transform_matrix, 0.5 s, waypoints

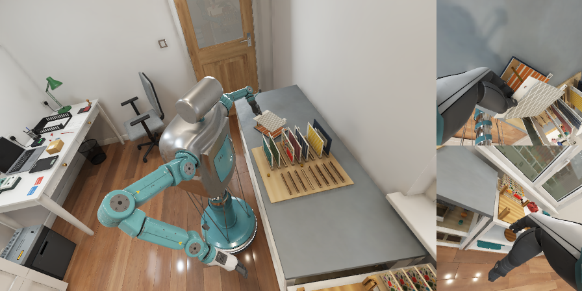R 323 -467 163, 0 0 -100, 100 0 0, 96, tips 15 -12 123, 21 106 124, 4 106 125. L 171 601 91, 65 -76 -4, 3 -3 100, 0, tips 15 -39 124, 21 -50 125, 6 -51 124. Base. Camera 549 -661 1076, -40 61 -68, 91 37 -20
right matrix: -0.001 1.000 0.001 0.323 1.000 0.001 0.001 -0.467 0.001 0.001 -1.000 0.163; gripper: 0.096; thumb: 0.015 -0.012 0.123; index: 0.021 0.106 0.124; middle: 0.004 0.106 0.125
left matrix: 0.759 0.031 0.650 0.171 0.651 -0.027 -0.758 0.601 -0.006 0.999 -0.041 0.091; gripper: 0.000; thumb: 0.015 -0.039 0.124; index: 0.021 -0.050 0.125; middle: 0.006 -0.051 0.124
base: 0.000 0.000 0.000

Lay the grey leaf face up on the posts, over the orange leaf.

left matrix: 0.759 0.031 0.650 0.171 0.651 -0.030 -0.759 0.601 -0.004 0.999 -0.043 0.088; thumb: 0.020 -0.076 0.102; index: 0.018 -0.025 0.110; middle: 0.005 -0.039 0.118
